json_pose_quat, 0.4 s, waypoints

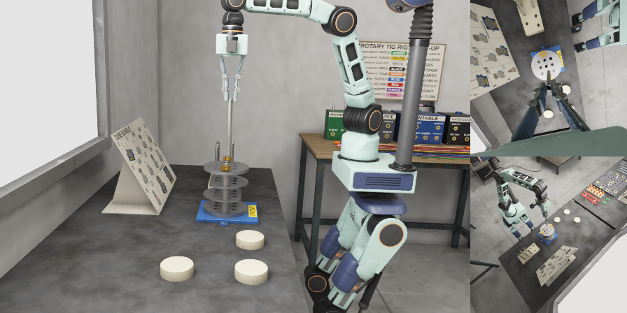R 504 177 1252, -1 0 -100, -100 0 1, 13. Base. Camera 476 1469 1360, 1 -97 -23, -100 -1 4
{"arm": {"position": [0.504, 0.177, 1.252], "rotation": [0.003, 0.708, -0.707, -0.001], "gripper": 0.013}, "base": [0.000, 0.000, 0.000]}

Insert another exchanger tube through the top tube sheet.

{"arm": {"position": [0.510, 0.188, 1.210], "rotation": [0.000, 0.707, -0.707, -0.002], "gripper": 0.000}}
